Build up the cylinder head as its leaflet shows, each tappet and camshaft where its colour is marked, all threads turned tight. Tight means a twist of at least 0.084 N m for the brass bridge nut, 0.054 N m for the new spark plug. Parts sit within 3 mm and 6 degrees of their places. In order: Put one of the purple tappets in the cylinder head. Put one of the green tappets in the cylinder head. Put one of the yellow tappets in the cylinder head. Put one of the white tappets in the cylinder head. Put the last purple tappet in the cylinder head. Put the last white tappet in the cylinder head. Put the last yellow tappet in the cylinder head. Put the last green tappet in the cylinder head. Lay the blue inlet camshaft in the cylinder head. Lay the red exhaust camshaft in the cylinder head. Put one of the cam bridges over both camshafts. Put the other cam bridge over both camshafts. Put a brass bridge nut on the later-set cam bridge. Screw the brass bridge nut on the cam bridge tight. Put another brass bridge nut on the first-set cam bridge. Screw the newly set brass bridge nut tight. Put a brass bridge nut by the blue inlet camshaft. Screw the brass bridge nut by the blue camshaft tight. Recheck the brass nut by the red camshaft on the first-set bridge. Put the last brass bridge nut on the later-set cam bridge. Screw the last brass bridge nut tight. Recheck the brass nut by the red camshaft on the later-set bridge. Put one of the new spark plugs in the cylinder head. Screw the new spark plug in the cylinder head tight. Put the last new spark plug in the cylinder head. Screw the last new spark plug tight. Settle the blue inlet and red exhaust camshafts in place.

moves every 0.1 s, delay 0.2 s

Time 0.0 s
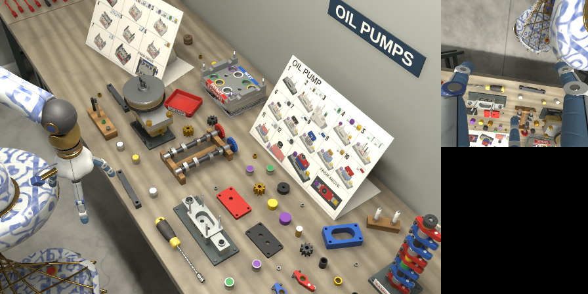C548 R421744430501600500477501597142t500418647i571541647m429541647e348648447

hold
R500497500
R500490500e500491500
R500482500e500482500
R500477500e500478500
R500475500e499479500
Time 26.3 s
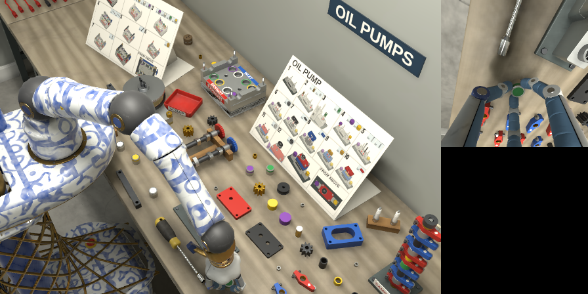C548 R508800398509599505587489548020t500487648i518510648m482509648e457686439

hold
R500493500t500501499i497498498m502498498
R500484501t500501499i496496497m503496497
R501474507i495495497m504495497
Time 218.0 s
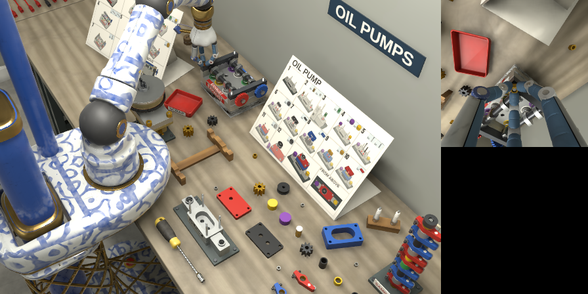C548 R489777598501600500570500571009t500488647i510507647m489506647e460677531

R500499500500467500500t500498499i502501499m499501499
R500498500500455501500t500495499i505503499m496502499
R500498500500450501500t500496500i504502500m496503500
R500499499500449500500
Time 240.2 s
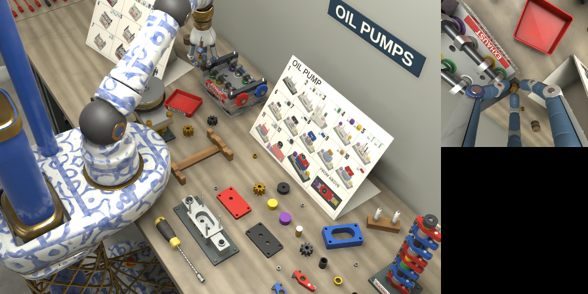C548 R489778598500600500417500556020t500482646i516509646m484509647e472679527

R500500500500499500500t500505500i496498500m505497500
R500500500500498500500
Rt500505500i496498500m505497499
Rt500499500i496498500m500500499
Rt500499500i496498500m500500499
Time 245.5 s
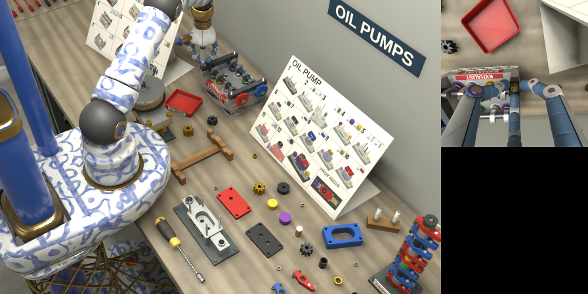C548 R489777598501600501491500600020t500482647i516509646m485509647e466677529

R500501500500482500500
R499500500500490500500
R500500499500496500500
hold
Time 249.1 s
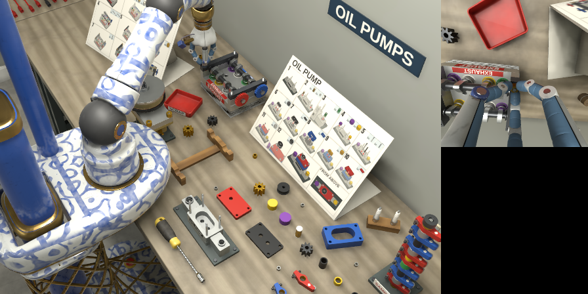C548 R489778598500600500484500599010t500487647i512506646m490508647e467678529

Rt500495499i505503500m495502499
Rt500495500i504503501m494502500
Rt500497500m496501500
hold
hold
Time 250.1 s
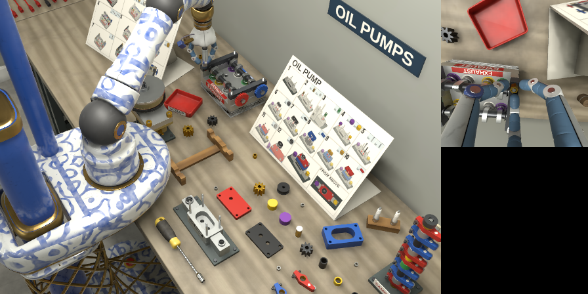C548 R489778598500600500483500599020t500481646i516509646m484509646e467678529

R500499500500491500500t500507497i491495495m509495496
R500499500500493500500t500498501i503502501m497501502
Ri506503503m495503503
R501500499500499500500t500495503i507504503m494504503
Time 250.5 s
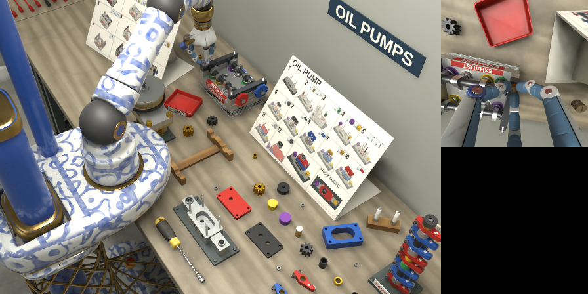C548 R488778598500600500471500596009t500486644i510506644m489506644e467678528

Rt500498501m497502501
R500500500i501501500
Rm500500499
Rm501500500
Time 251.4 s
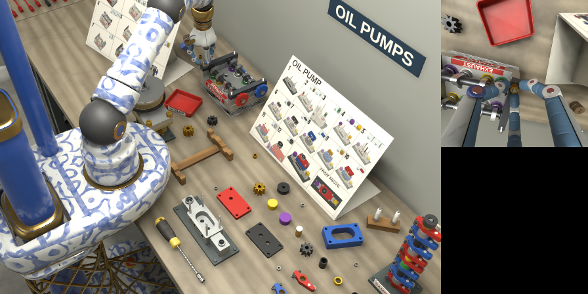C548 R489778598500600500470500595017t500484647i515509647m486508647e468678528

Rt500500499i495497500m502499500
Rt500505497i494497496m506496496
R500500500500501500500t500515492i482490488m518489488
Rt500524486i473485478m528484478
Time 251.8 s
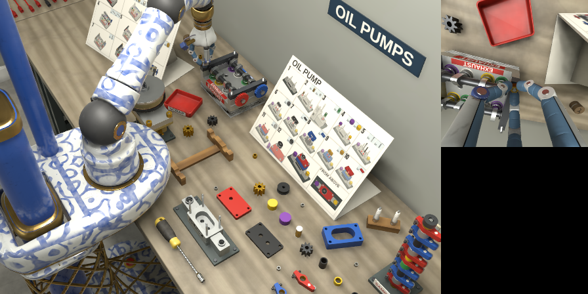C548 R489778598500600500470500595010t500487647i511506648m488507647e468678528

R500500500500502500500t500525484i471483475m530483475
R500499500500503500500m529483476
R500499500500508500500
R500499500501514500500t500523485i471484476
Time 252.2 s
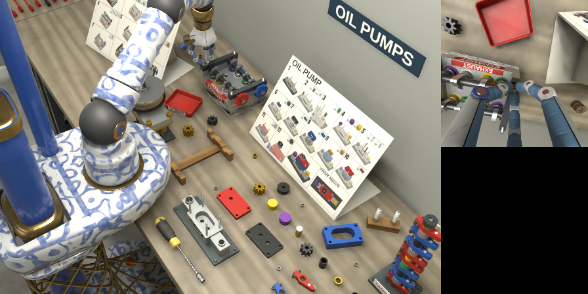C548 R489778598500600500472500596006t500489646i510505646m490506646e467678528

R500499500501516500500
R500499501500517500500
R500499501500516500500
R500499500500514500500
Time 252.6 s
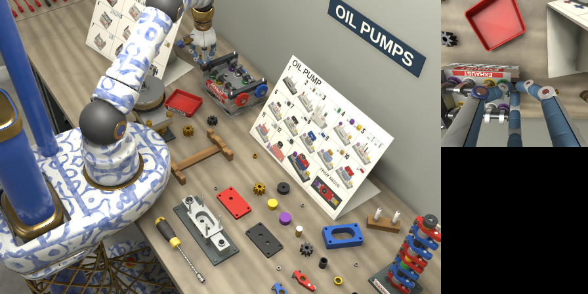C548 R489778598500600501492499600006t500489646i510505646m491507646e467677529

R500499500500513500500m527481477
R499499501500512500500
R499499500500509500500
R499499500500507500500i469487476m525480477
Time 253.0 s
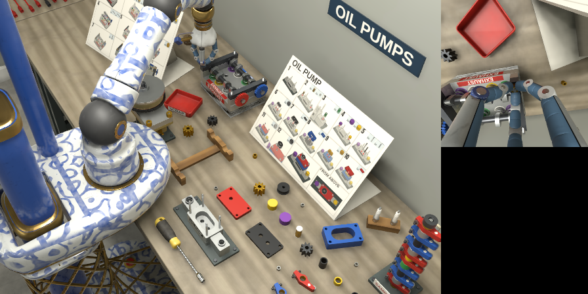C548 R489778598500600500514500599006t500489646i511504646m492507646e465677529

hold
hold
Rt500518489i476489483m520485484
Rt500506497i491496496m507494496
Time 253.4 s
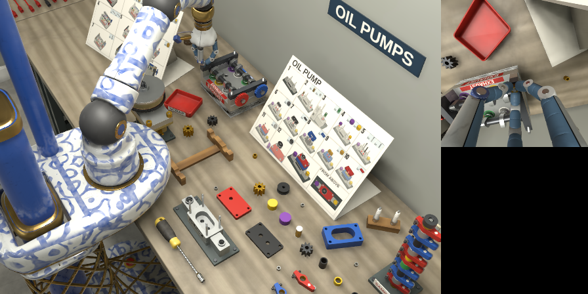C548 R489778598500600500522500597006t500489646i511504646m491507646e464677530

Rt500499500i501500500m500501500
Rt500499500m499501500
Rt500499500i501501500m499501500
Rt500498499i502501499m499501499
Rt500495499i505503499m496502499
Rt500494500i504504500m495501500
Rt500496501
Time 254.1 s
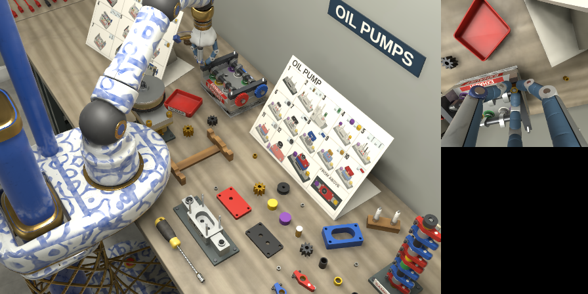C548 R489778598500600500522500598012t500486646i513505646m489509646e464677530

Rt500499501i501503501
hold
hold
hold
R500492500t500498500i502501500m498501500
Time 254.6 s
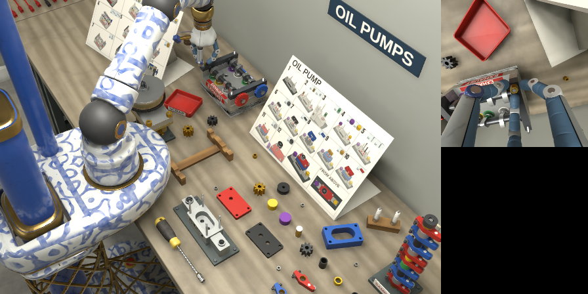C548 R489778598500600500522500598021t500481647i516509647m484510646e464677530

R499484499
R491476495500501500500
R480469490
R467468483500501500500
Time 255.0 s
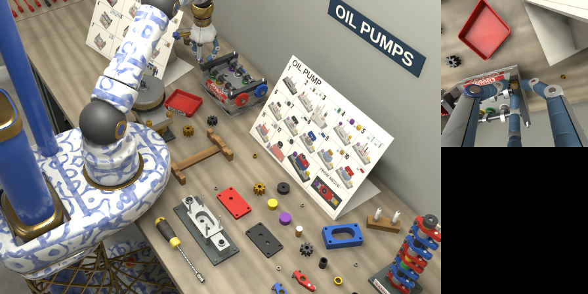C548 R488773597500600500522500597025t500479647i518510647m483510646e464675529

R457470478500501500500
R452474475499502500500
R449478474499502500500
R448482473499502500500
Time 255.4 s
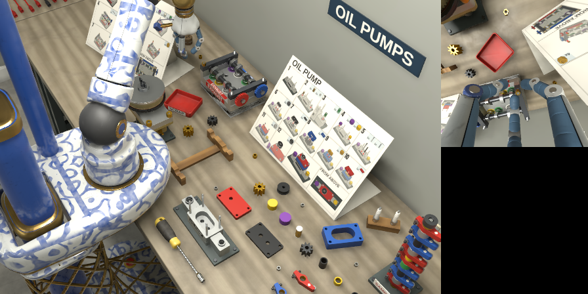C548 R472760590501600501524499597025t500479647i518510647m482511646e456660521

R448487473499502501500
R452495476499502501500
R460504479
R474519487
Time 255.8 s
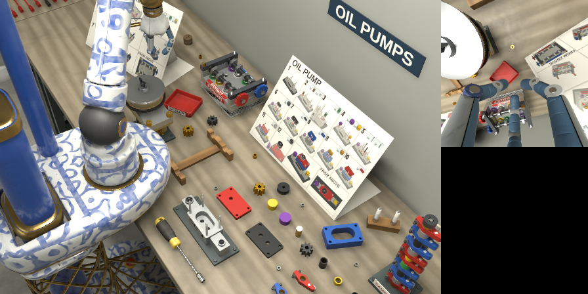C548 R449753578501600501527499596026t500479647i518510647m482511646e445647510

R488533494
R496547498
R499554500
R500553500
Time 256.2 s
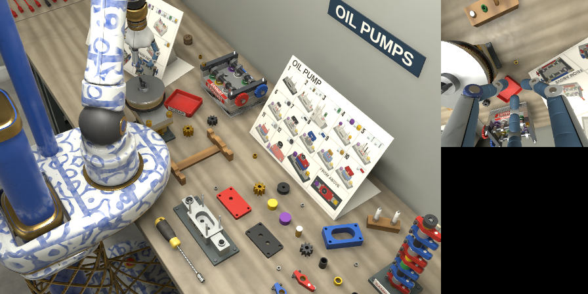C548 R440764574500600500528500596026t500479647i518510647m482511646e440647510

R502550497
R502537498502500500500
R502527497
R501514499
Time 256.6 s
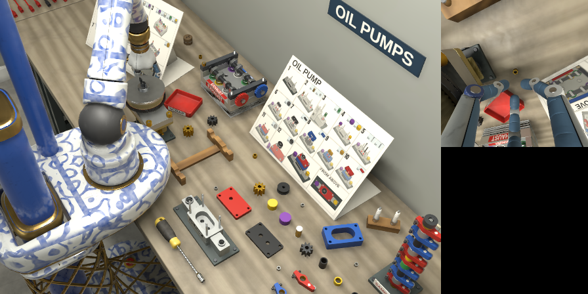C548 R439786574500600498528501596025t500480646i518510647m482511646e441658523

R500507500
R500503500
hold
hold
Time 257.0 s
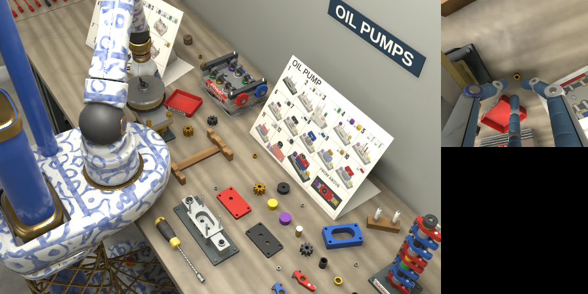C548 R439792573500600500528500596025t500479647i518510647m482511646e441662526

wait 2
R500502500500498500500
R499505501500495500500
R499509502500491500500
R498512502500489500500
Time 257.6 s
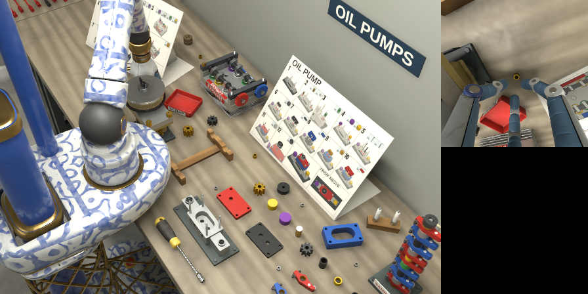C548 R439793573500600500527500596025t500479647i518510647m482511646e441663527

R498514502500488500500
R498515502500489500500
R499514501500493500500
R499513499500497500500
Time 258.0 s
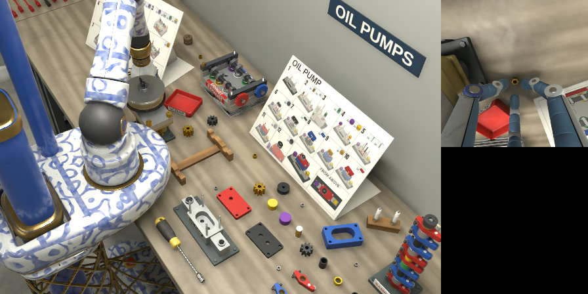C548 R439798574500600500511500599025t500479647i518510647m482511646e442667530

R500509500
R500505500
hold
hold
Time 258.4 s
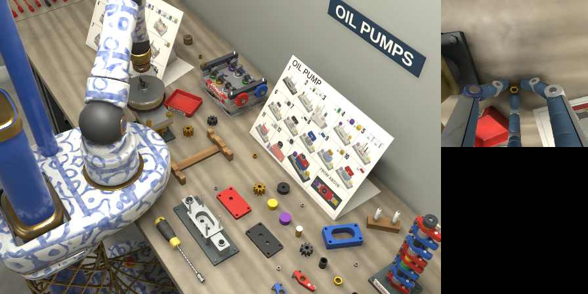C548 R438803575500600500505500600025t500479647i518510646m482511646e442671532

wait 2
Ri500501501
Rm499500501
hold
Rt500499500
Rt500502500i498500500m502498500
R500501500500500500500t500505500i496498500m504497500
R500500499
Rt500505500i496498500m504498500
Rt500505500i496498500m504498500
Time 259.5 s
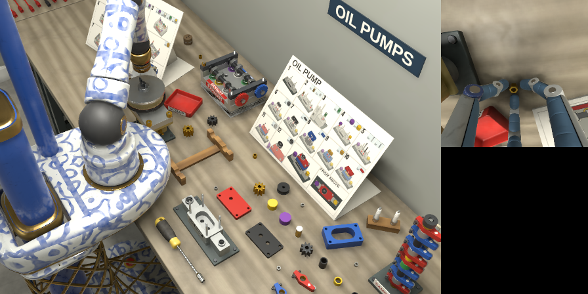C548 R438803575500600501504499600022t500481647i517509646m483510647e442670532

Rt500505500i496498500m504498500
Rt500505500i496498500m504498500
Rt500503500i496498500m505497500
R500500500t500503498i496498497m505497497
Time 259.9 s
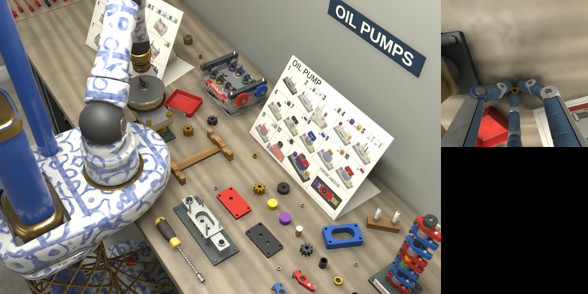C548 R438803574500600500505500600012t500487647i512507647m487507647e442670532

Rt500508495i490494493m511494493
Rt500513492i484491489m516491489
hold
hold
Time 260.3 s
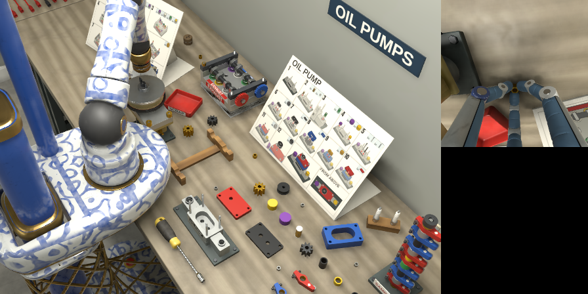C548 R438803574500600500505500600009t500488647i511506646m489506647e442670532

R500493500t500511494
R500484500
R500472499
R500462499
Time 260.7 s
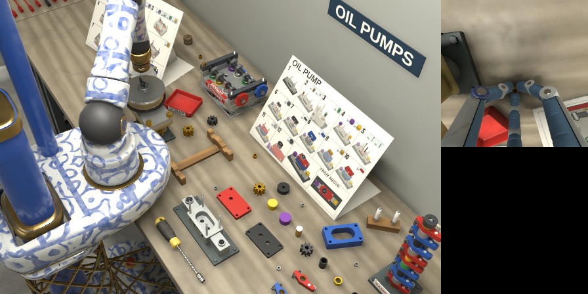C548 R438802575500600500505500600007t500489646i511506646m490506646e442670532

R500452500
R500446500
R500443500
R502445499499499500500
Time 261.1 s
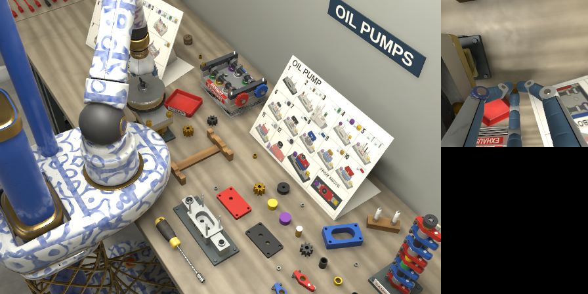C548 R438786574500600501505499600007t500489646i511506646m490506646e442659523

R511454497499495500500
R523465496500489500500
R536476495500478501500
R545485493499467501500
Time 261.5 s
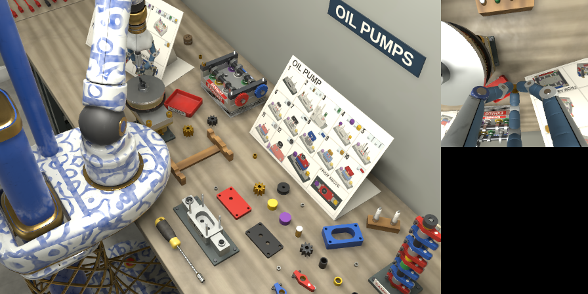C548 R440762574501600501501499600007t500489646i511506646m490506646e443648511

R548492492499461500500
R546496492499457500500
R543499493500454500500
R540501493500454500500
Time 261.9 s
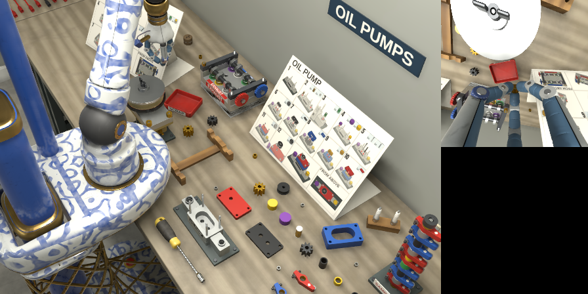C548 R459755571500600500457500590007t500489646i511506646m490506646e452645504

R540502493500453500500
R540503494500453500500
R540505493500454500500
R541507493500455500500
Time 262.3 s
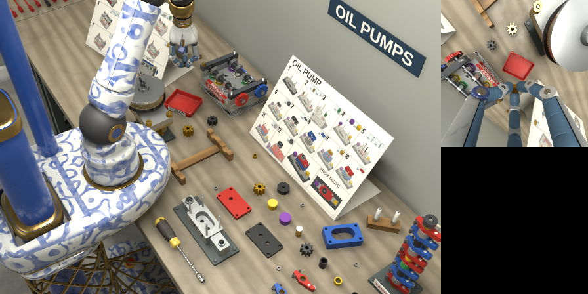C548 R477755568500600500409500541007t500489646i511506646m490506646e464648500

R543510493500456500500
R545514492500459500500
R542518493501467500500
R535521494501476499500
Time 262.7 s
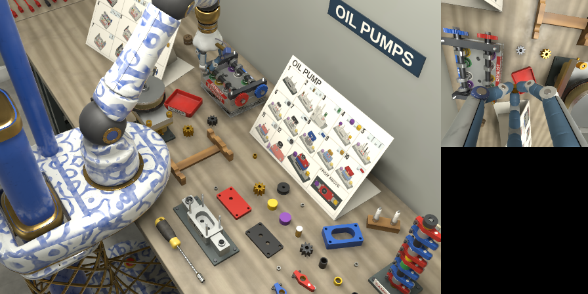C548 R496758564499600500404499473007t500489646i511506646m490506646e478654497

R523520496500485499500
R512518498500493499500
R505512499
R501506499
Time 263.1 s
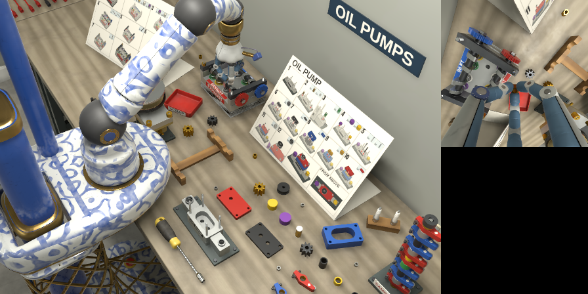C548 R511767562500600500421500438007t500489646i511506646m490506646e489662496

R500503499500500500500
R500501500
hold
hold
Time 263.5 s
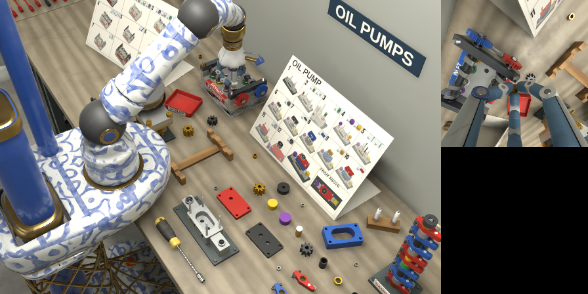C548 R512770561500600500423500437007t500489646i511506646m490506646e490664496

hold
R500501500500497500500
R500503500500494500500
R500505500500490500500
R501506500500486500500
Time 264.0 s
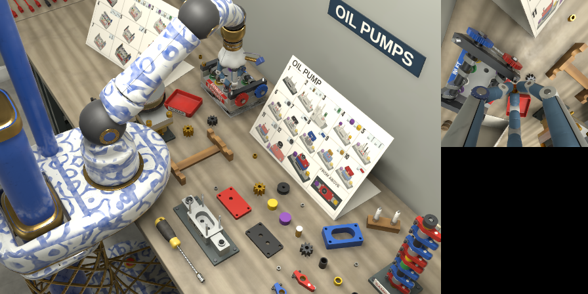C548 R512771562500600500425500434007t500489646i511506646m490506646e490665496

R501506500500486500500
R500507500500488500500
R500508500500492500500
R500508500500496500500
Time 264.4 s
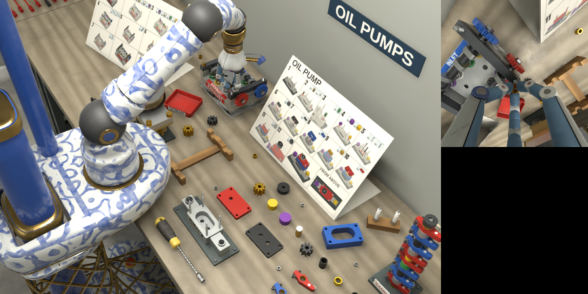C548 R513774562500600500439500421007t500489646i511506646m490506646e492667496

R500507500
R500505500
R500503501
R500501501i485491491m515490490
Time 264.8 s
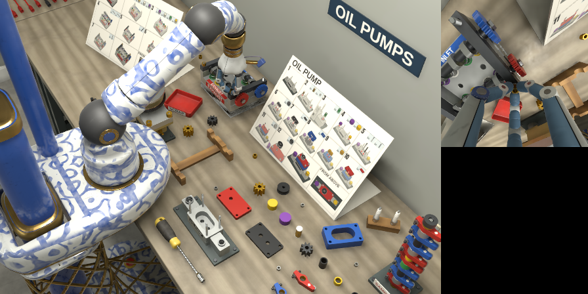C548 R513777561500600500443500418007t500489646i511506646m490506646e493669497

hold
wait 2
R500500501500504500500
R500500500501510500500
R500500500501519500500
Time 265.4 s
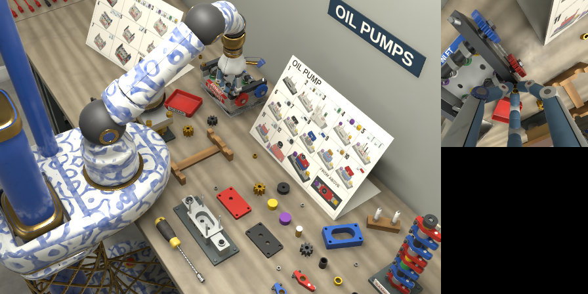C548 R513777561500600500443500418007t500490645i511506646m490506646e493669497

R500500500500529500500
R500500500500541500500
R500500500500551500500
R500500500500555500500
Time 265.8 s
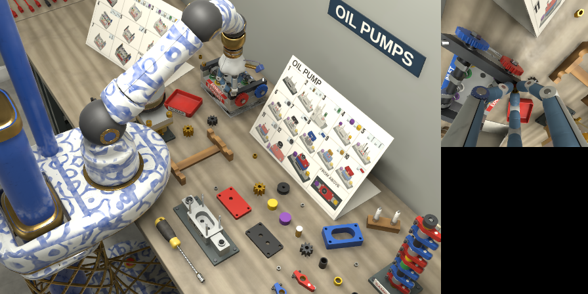C548 R513777561500600500417500444007t500489646i511506646m490506646e492668498

R500500499500555499500
R499500499500555499500
R499500499500556500500
R499500499500555500500
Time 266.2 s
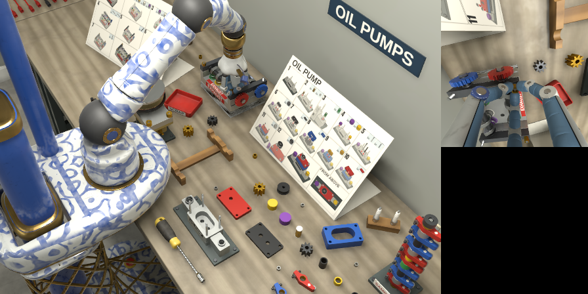C548 R513777561501600501403501523007t500489646i511506646m490506646e486664502

R499500499500555500500
R498500500500556500500
R498500500500555500500
R498500500500555501500
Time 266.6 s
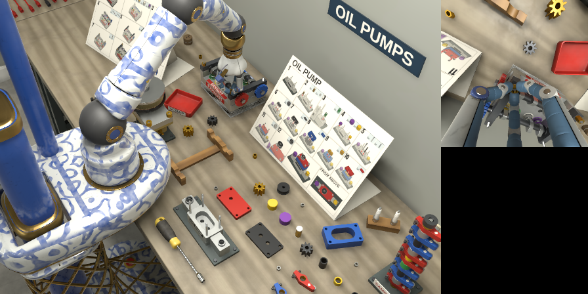C548 R513777561501600501454500589007t500489646i511506646m490506646e480662506

R498500500500555501500
R497500501500555500500
R497500501500556500500
R497500501500555500500
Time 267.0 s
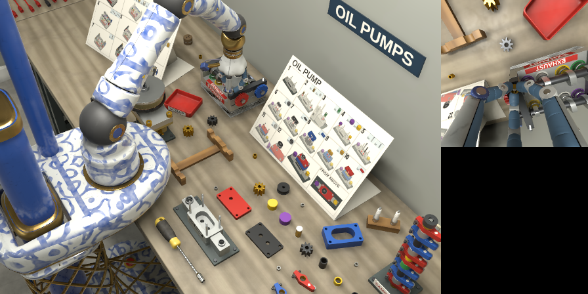C548 R513777561500600501536499593007t500489646i510506646m489506646e474662511

R497500501500555500500
R497500502500555501500
R497500502500555501500
R498500502500555500500
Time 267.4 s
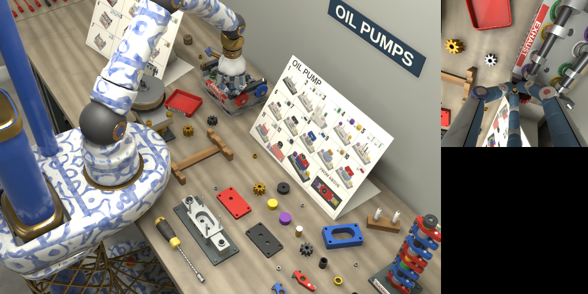C548 R513777561501600501594499534007t500489645i510506646m489506646e468662516

R498500502499555500500
R498500502500555501500
R498500503500555500500e484507513
R498500502500555500500t501509496i486489491
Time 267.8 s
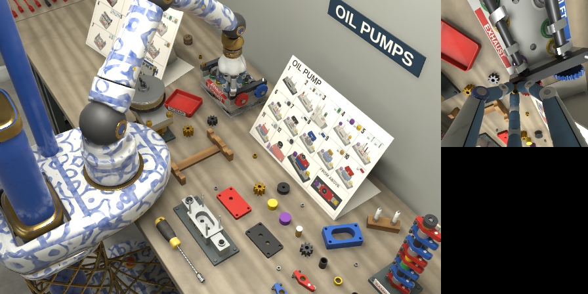C548 R513777561500600500587500451007t500490645i510507646m489507646e463663521

R498500502500555500500
R499500502500556501500
R499500502500556501500
R499501502499555500500
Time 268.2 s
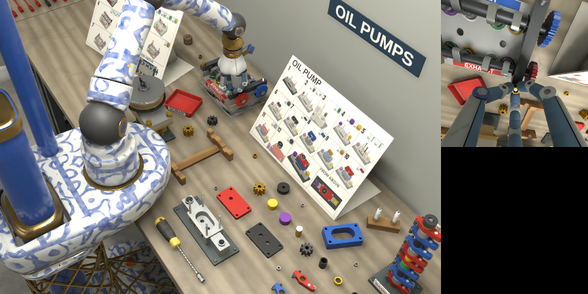C548 R513777561500600501521500402007t500490646i511507646m490507646e456666526

R499501502499553500500i484491490m515488490
R499500502500541500500
R499500502500526500500
R499501502500513501500t501510495i482492490m513488491
